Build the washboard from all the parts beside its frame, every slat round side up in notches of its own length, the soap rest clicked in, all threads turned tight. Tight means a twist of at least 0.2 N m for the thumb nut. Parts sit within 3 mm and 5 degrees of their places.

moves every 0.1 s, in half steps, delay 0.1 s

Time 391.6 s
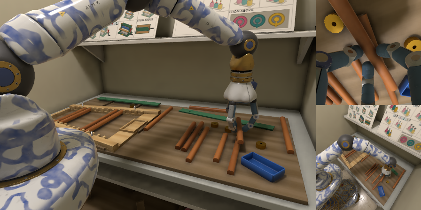C519 R551574403501600501536500407020t500484646i517511647m485508646e478470388

R368484553499432502500
R370488554499432502500
R368490553499432502500t500501500i495497498m502501500
R371492553499434502500
R371492553499434502500
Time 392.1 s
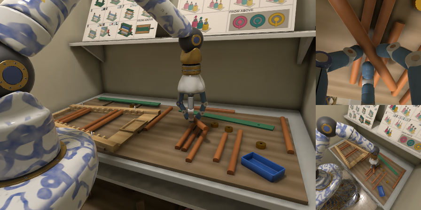C519 R520571415501600501580500440020t500484646i517511647m485508646e462457388

R370494554499434502500
R370496554499434502500
R371496553499434502500
R372498551501434503500
R369498552501434503500
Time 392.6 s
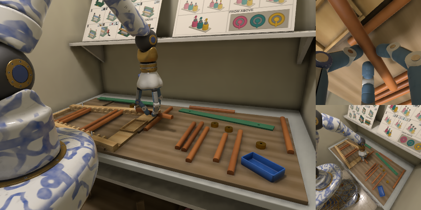C519 R485569428501600500600499496020t500483647i517511647m485508647e445450386

R371500553499434502500
R371500553499434502500e450504512
R374502552499434502500
R371502553501434503500
R371502553501434503500
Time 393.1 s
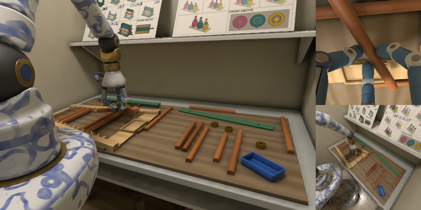C519 R450569442500600500583500555020t500483647i517511647m485508647e432449388

R371504553502434501500
R371506553502434501500
R372510551501434503500
R372512551501434503500
R375514550502436501500
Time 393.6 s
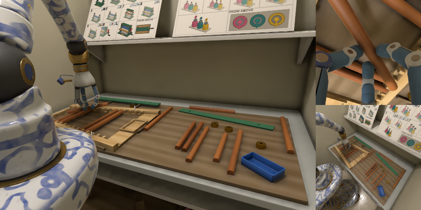C519 R412571456499600500531500595020t500483647i517511647m485508647e419458396

R389522544502444501500
R412528536502454501500
R452520522502474501500
hold
R500498500
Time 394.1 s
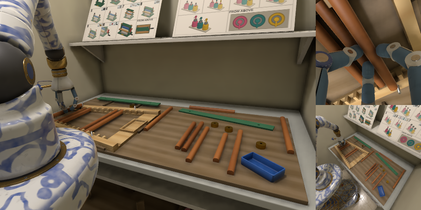C519 R390576465500600500491500600020t500483647i517511647m485508647e412468402

hold
hold
R503506499502498501500
R503514499503496499500
R503518499
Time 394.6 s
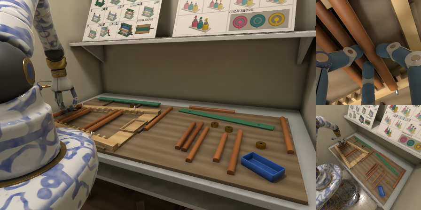C519 R390576465499600501491499600020t500483647i517511647m485508647e412467402

R500516500i496498498
R500510500t500501500i499499500m501500500
R500504500t500499500i501500500m499500500
Rt500498500i501500500m498501500
Rt500497500i502501499m497501500
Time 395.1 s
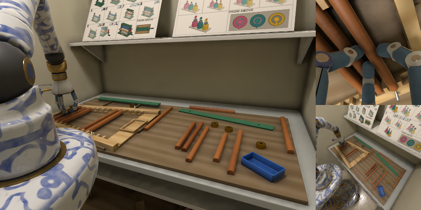C519 R390579465500600502490498599020t500484646i518511648m485509647e411469403

Rt500496500m496502500
Rt500493501i503502500m494503501
Rt500492501i502501500m493503501
Rt500492502m493503502
Rt500492502
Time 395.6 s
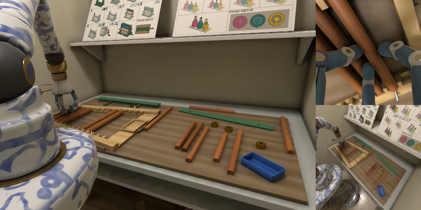C519 R390580465500600502490498599025t500482645i521512647m483510646e411469403

Rm494503501
R503496499t500493502m494503501
R503492499t500493503m494502502
R504492497
Rt500499500i496498498m502498499
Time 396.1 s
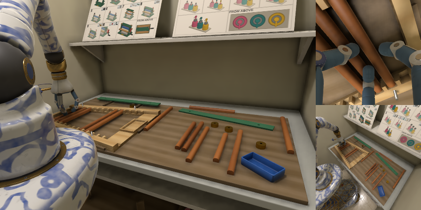C519 R390578466499600502490498599033t500477646i521513647m478513647e411468402

Rt500502499m504497498
Ri496497499m505497498
R505496498500498500500
R526476487500494500500t500501500i499499500
R554456472500490500500t500497501i503502501m498501501
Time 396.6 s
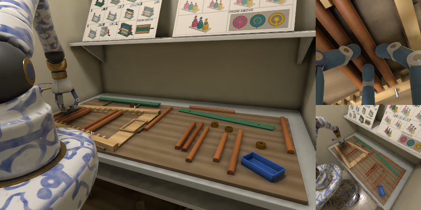C519 R391578465500600502489498599025t500479645i517510645m482510645e412468402

R586456456500484500500
R609470443498480499500
R621480436498478499500
R624486436498478499500
R624490436498476499500
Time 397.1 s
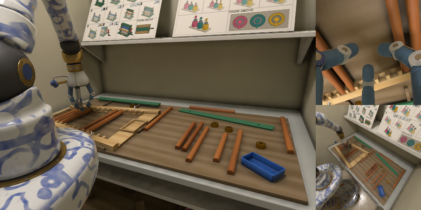C519 R417569452499600502473498596030t500476646i520512646m480511646e426454392

R625492434498476499500
R624494436498478499500
R624496436498478499500
R625498434498476499500
R625500434498476499500
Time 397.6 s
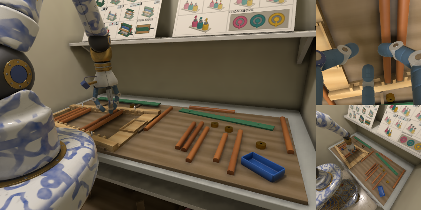C519 R453568433499600502451498587030t500476646i520512646m480511646e446445378

R624502436498478499500
R622502435498478499500
R625502434498476499500
R625504434498476499500
R624506436498478499500
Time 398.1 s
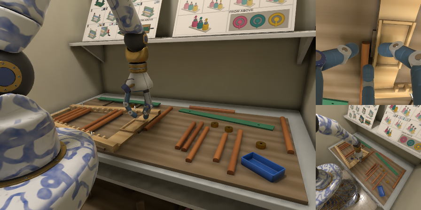C519 R483568418499600501435498576030t500476646i520512646m480511646e459444371

R621506436499478497500e551514473
R621508436499476497500
R622508435499476497500
R625512434498478499500
R621514436500478500500
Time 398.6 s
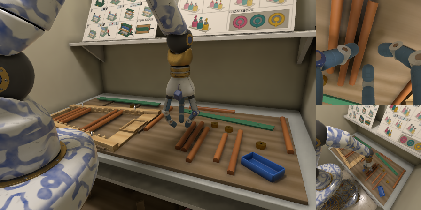C519 R520571399499600500420499560030t500476646i520512646m480511646e478451360

R621516436501476498500
R619520437499478497500
R605528446499480497500
R584532459501484498500
R547522476
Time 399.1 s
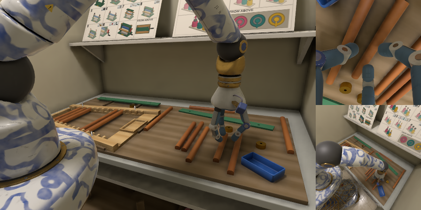C519 R547576385499600500410499545030t500476646i520512646m480511646e492461353

R515508493499498497500
hold
hold
hold
hold
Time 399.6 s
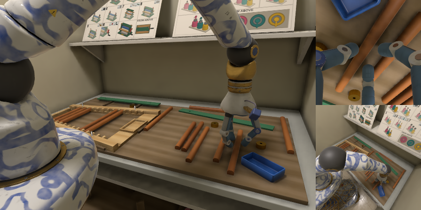C519 R551578384500600500410500543030t500476646i520512646m480511646e496465352

hold
R497500501
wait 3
R500508500
R498518499
R498524499
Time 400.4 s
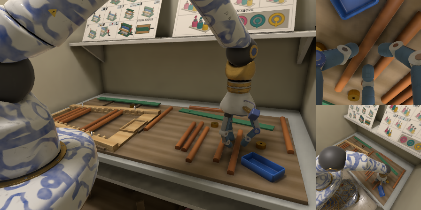C519 R550579384500600500410500543030t500476646i520512646m480511646e496465352

R498524499
R500514500
R500504500
Rt500502500i498499500m502499500
Rt500504500i496498500m504498500
hold
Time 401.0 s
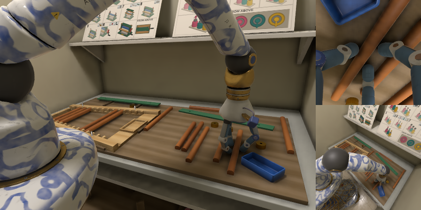C519 R550583384500600500410500543029t500477646i520512646m480511646e497467352

Rt500504500i496498500m504498500
Rt500505500i496498500m504498500
Rt500501500i500499500m501500500
Rt500502499i498498499m502498499
hold
Rt500504499i497497499m503497499
Rm502497499
hold
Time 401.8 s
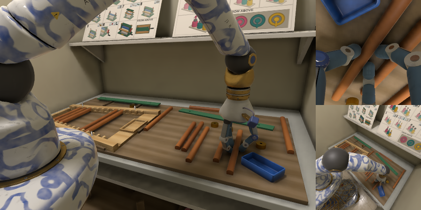C519 R550583384501600500410501543020t500480647i515509646m485509646e497467352

R497498501
R494478503
R484454509
R451448528
R414456549
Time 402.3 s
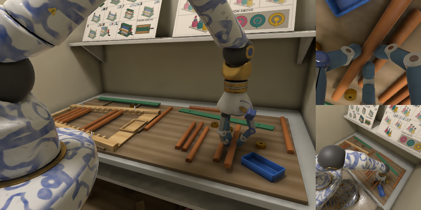C519 R545576386501600501410500543020t500480647i514509646m485509646e492461353

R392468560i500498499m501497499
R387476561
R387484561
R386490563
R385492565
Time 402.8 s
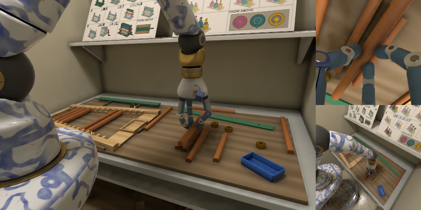C519 R516570402501600500410501543020t500480647i515509646m485509646e477449360

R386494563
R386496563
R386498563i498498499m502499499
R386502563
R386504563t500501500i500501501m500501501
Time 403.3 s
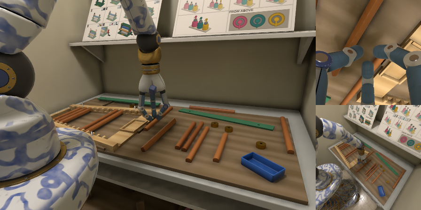C519 R488569417501600500410501543015t500484646i514507645m486507645e466446367

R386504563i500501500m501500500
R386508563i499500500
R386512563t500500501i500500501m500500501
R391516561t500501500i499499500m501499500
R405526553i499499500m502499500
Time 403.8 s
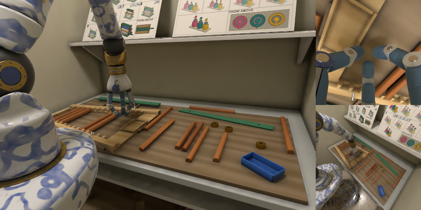C519 R457571433500600500410501543014t500484646i513508646m487507646e454447379

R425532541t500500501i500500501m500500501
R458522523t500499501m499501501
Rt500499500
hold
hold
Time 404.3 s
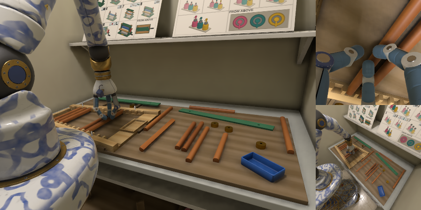C519 R444576440500600500410500543015t500484647i514508647m487508647e447452388

hold
R530492482
R563484464t500498500i502501499m498501499
R590486449500502500500t500492500i507504499m493504499
R601494444m493504500
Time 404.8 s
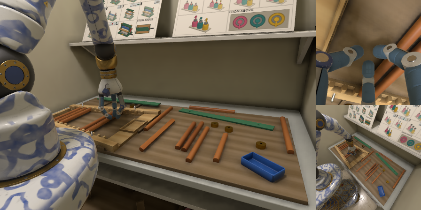C519 R455574434500600500410500543019t500482646i515509646m485509646e453449382

R607502442500502500500i505503500
R608506440
R606508439500502500500
R602510442
R592514448498502499500
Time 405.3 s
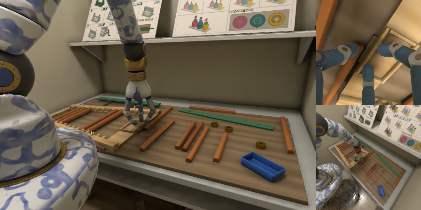C519 R481575420500600501410499544030t500476646i520511646m480512647e464448374

R575516459498502499500
R542510477
R514502492
hold
hold
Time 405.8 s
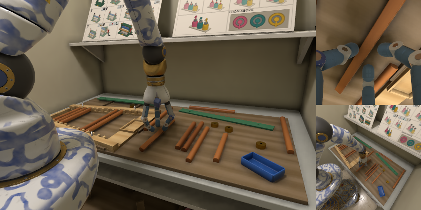C519 R494578413500600500411500545030t500476646i520511646m480512647e472451370

R496490503494500485500
R493484505486500472500t500502500i498499500m502499500
R487490507482500463500t500505500i497498500m504498500
R490500506482500463500
R495502504488500475500t500501500i499500500m501499500
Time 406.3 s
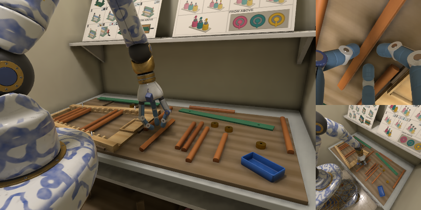C519 R493576414522597490414524544024t500480646i518510646m483510647e457449380

Rt500502499i497498499m503498498
Rt500501500i499499500m501499500
R500500500498500499500i498499499m503498499
Rt500501500
Rt500502499i498499499m502499499
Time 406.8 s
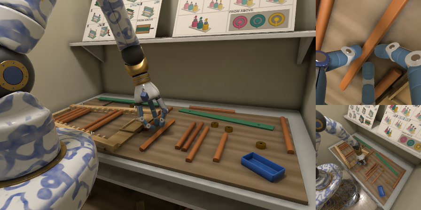C519 R493576414527596487415530543019t500482646i516509645m485508646e454450382

Rt500501500i500500501m500500501
Rt500501500i499500500m501500500
hold
R501500498t500499501i500500501m499501501
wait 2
Rm499500500
hold
R500504500
R498512499
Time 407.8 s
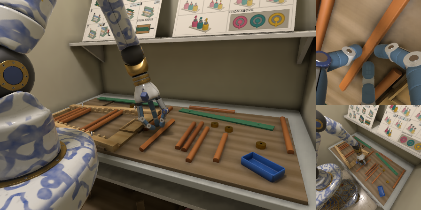C519 R493576414527596487415530543020t500482647i515509647m485509647e455450382

R498516499
R500518500
R500514500
hold
R501500498
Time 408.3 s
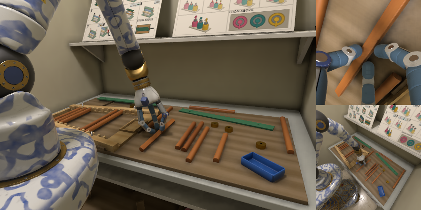C519 R493580414527596487415530543020t500482647i515509647m484509647e455452385

R506496497
R509494496
R510492494
R510494494
R510494494
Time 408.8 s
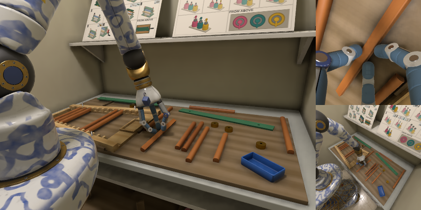C519 R495579413527596487415530543020t500482647i515509647m484509647e456451383

R512496495
R512496495
R512498495
R510498494
R510500494
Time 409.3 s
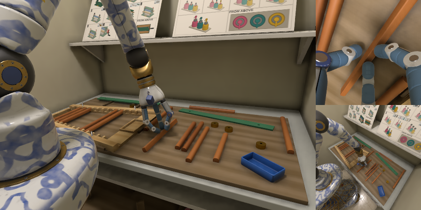C519 R497578412527596487415530543020t500482647i515509647m484509647e457451382

R511500492
R510502494
hold
R500496500
R500488500i501501500
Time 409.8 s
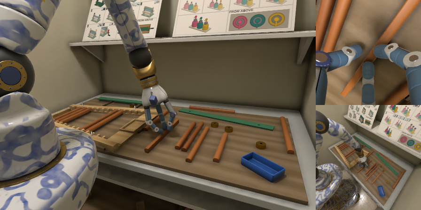C519 R499578410527596487415530543019t500482647i515509647m484509647e458451381

R500486500i501500500
hold
hold
hold
R508500498500502500500
